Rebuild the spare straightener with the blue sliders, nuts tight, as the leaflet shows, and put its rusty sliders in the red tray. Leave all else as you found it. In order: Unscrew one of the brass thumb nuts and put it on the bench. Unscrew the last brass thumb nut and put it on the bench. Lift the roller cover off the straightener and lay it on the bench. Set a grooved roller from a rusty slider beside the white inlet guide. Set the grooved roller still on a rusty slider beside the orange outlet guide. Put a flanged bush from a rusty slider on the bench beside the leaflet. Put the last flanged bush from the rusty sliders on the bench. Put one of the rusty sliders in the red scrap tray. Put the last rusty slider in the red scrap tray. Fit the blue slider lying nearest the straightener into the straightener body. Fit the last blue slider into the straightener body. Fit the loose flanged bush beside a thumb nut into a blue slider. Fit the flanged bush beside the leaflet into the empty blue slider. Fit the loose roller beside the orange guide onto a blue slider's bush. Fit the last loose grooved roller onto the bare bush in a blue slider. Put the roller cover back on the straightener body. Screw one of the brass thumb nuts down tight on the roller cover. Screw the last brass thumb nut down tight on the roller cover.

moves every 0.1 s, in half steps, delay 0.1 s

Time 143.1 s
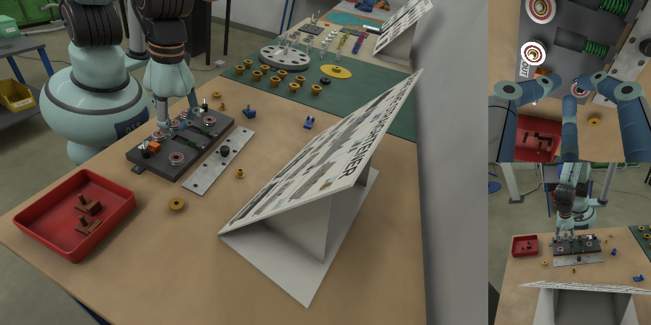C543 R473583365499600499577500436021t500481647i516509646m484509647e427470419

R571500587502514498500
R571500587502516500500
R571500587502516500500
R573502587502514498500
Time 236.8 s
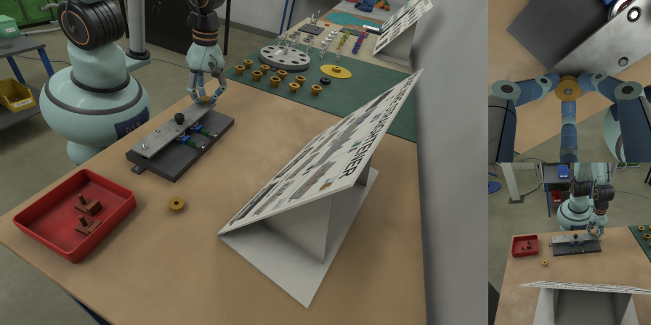C543 R483589408500600500401500512024t500479646i516509646m482509646e422467429

R500500500500496500500t500497500i503502500m497501500
R500500500500490500500t500496500i504502500m496502500
R500500500500452500500i503502500
R500500500500412500500t500498500i503502500m498501500
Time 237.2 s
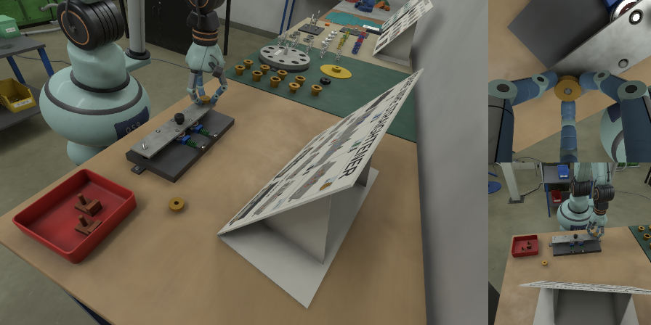C543 R483589408500600500400500503031t500475647i519511646m478511646e422467429

R500500500500394500500t500499500i503502500m500501500
R500500500500390500500t500499500m500501500
R500500500500390500500m500502500
R500500500500390500500
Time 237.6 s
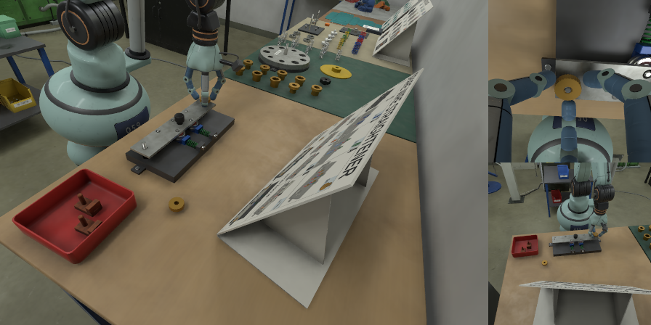C543 R483589408500600500428500431035t500474647i522513646m477512646e422467429

R500500500500390500500i501500501
R500500500500390500500
R500500500500390500500
R500500500500392500500
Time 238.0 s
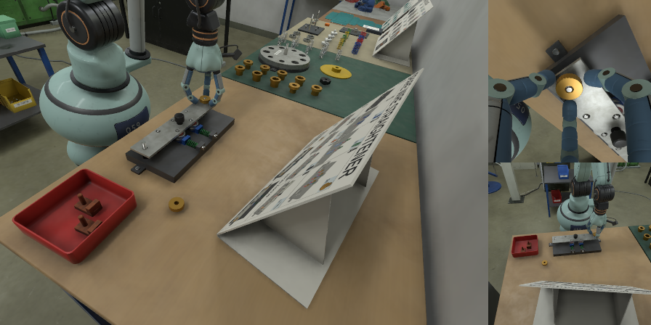C543 R483589408501600500504500400037t500474647i523513647m477513646e422467429

R500500500500390502500
R500500500500390502500
R500500500502390500500
R500500500502392500500
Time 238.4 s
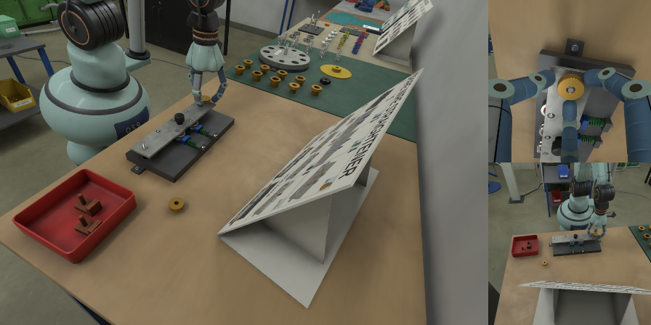C543 R483589408500600499576500435037t500474647i523513647m477513646e422467429

R500500500500390500500
R500500500500392500500
R500500500500390500500
R500500500500390500500
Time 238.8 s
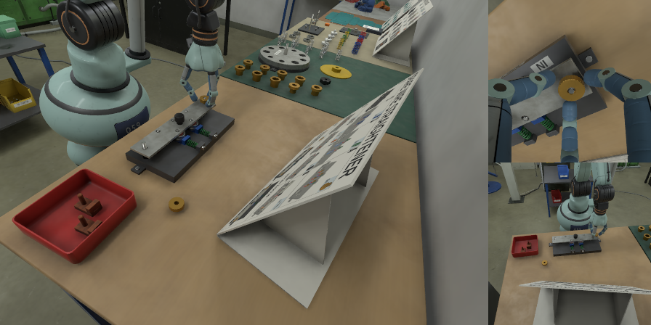C543 R483589408500600500599500513037t500474647i523513647m477513646e422467429

R500500500500390500500
R500500500500392500500
R500500500500392500500
R500500500500392500500
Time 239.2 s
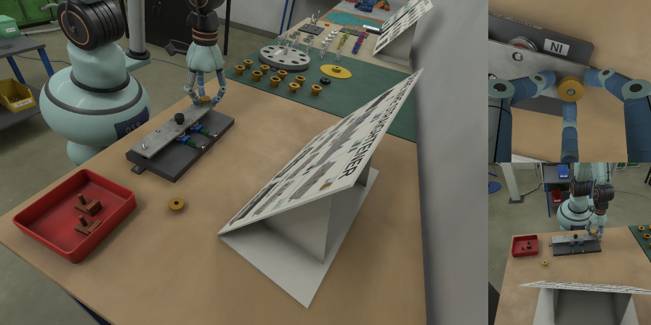C543 R483589408500600500557500582037t500474647i523513647m477513646e422467429

R500500500500390500500
R500500500500390500500
R500500500500390500500
R500500500500392500500
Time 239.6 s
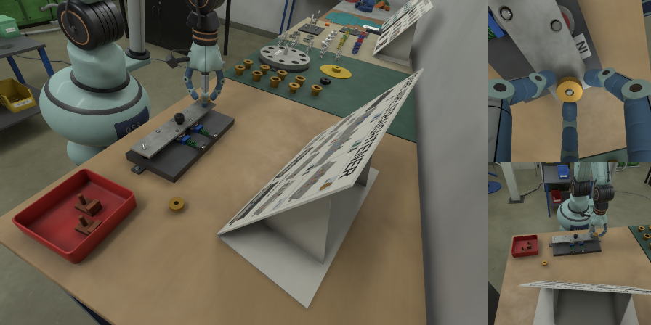C543 R483589408500600500477500597037t500474647i523513647m477513646e422467429

R500500500500390500500
R500500500500398500500
R500500500500436500500
hold
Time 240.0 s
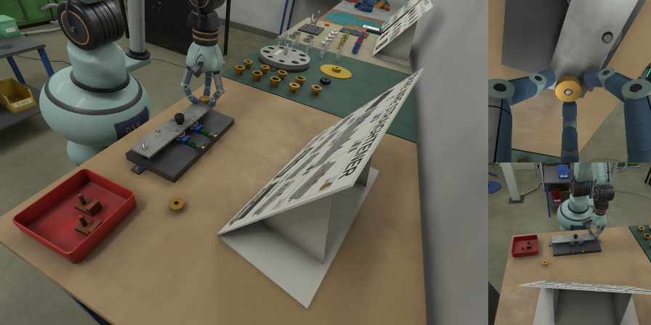C543 R483589408500600500416500554037t500474647i523513647m477513646e423467429

hold
R500500500500500500500
hold
Rt500505500i495497500m504498500
hold
Rt500505500i495497500m504498500
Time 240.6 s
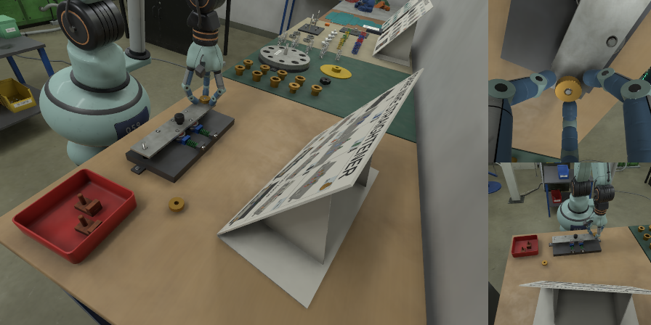C543 R483589408500600500414500551033t500476647i521512647m479513647e423467429

Rt500505500i495497500m504497500
Rt500501500i495497500m500499500
Ri494497500
Rt500506497i493496496m507496496
Rt500511495i489494493m513493494
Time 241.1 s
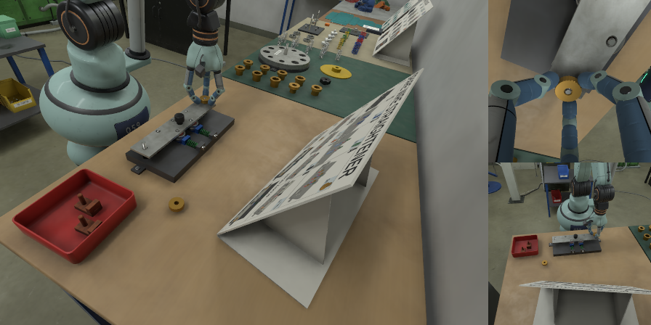C543 R483589408500600500414500551027t500478647i516509648m480511647e423467429

R500500500500508500500t500512495i488493492m515492493
R500500500500546500500m514492494
R500500500500588500500m513492494
R500498500500606500500i486493493m513491494
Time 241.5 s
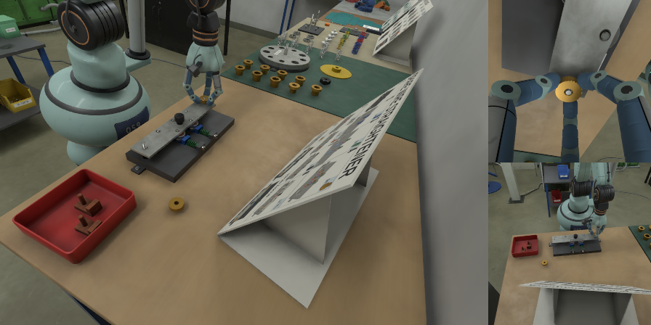C543 R483590408500600500429500570024t500480646i516508646m482512646e423467429

R500498500498610500500t500512495i484492492m514489493
R500500500498610500500t500514494i483491490m516488491
R500500500500610500500i482491490m517487491
R500500498500612500500
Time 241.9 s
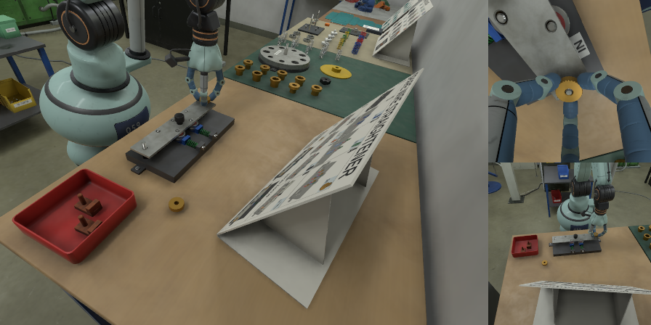C543 R483590408500600500503500600023t500481646i516509646m482512646e422467429

R500500498500610500500
R500498498500608500500
R500498498500612500500
R500500498500612500500
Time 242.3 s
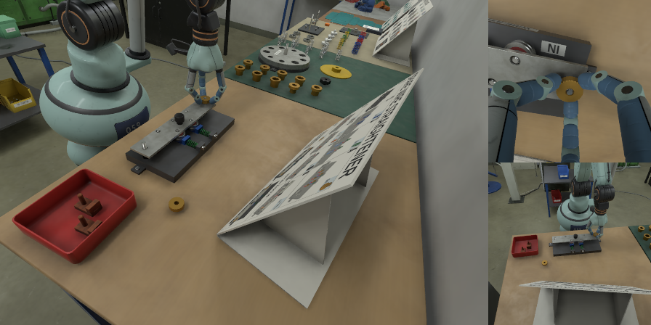C543 R483590408500600500577500564023t500481646i517509647m483512646e422467429

R500500498500610500500
R500500498500610500500
R500500498500610500500
R498500498500610500500i480491490m515486491
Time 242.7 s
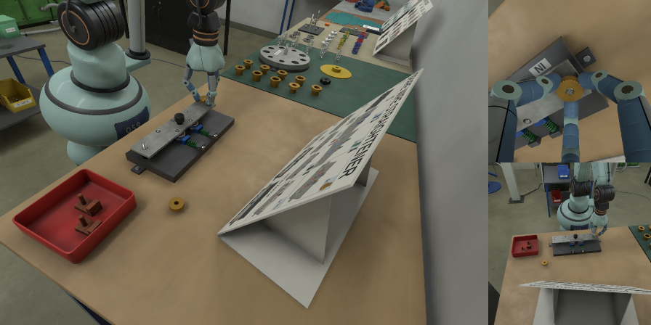C543 R484590409500600500599500485023t500481646i517509647m483512646e423467429

R498500498500608500500
R498500498500612500500
R498500498500612500500
R498500498500610500500i479492489m514486491
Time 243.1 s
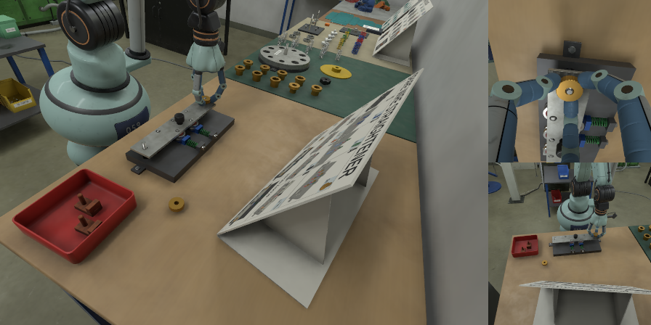C543 R484590408500600500555500417023t500481646i517509647m483512646e423467429

R498500498500608500500
R498500498500612500500
R498500500500610502500
R496500500500610502500
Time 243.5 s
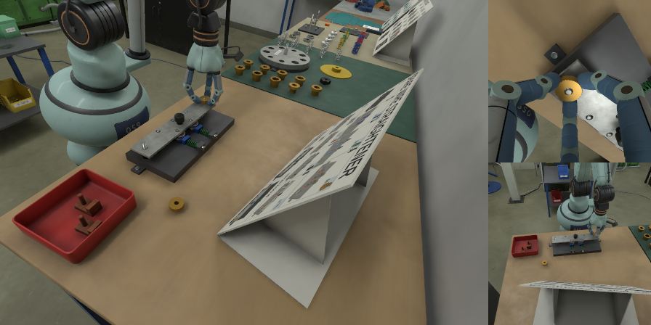C543 R484590408500600500475500403023t500480647i516509647m482510646e423467429

R496500500500612500500
R498500502498612500500
R498500502498610500500
R498500502500610500500
